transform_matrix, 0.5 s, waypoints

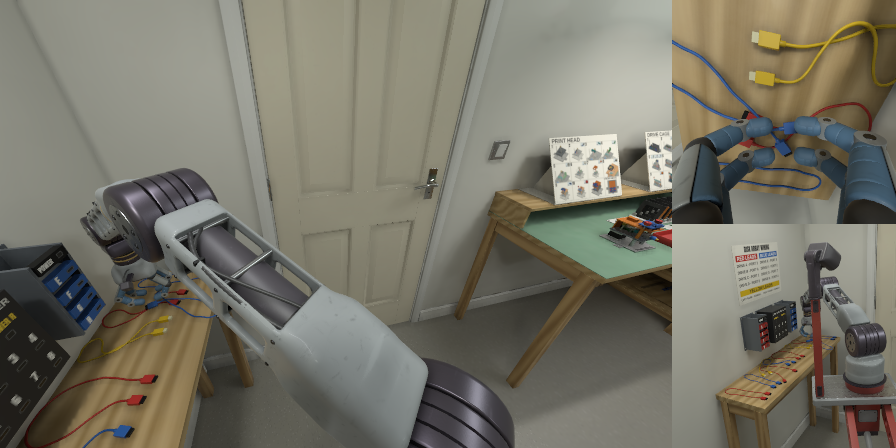R 1003 225 870, 4 0 -100, 23 97 1, 20, tips 18 -18 131, 18 18 131, -18 18 130, -18 -18 131. Base. Camera 276 132 1414, 65 -56 -51, -65 -76 0
matrix: -0.972 0.229 0.044 1.003 0.229 0.973 -0.005 0.225 -0.044 0.006 -0.999 0.870; gripper: 0.020; thumb: 0.018 -0.018 0.131; index: 0.018 0.018 0.131; middle: -0.018 0.018 0.130; ring: -0.018 -0.018 0.131
base: 0.000 0.000 0.000

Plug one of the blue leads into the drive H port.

matrix: -0.757 -0.644 0.112 1.011 -0.638 0.765 0.093 0.244 -0.146 -0.001 -0.989 0.865; index: 0.018 0.019 0.131; middle: -0.018 0.017 0.131; ring: -0.018 -0.017 0.131
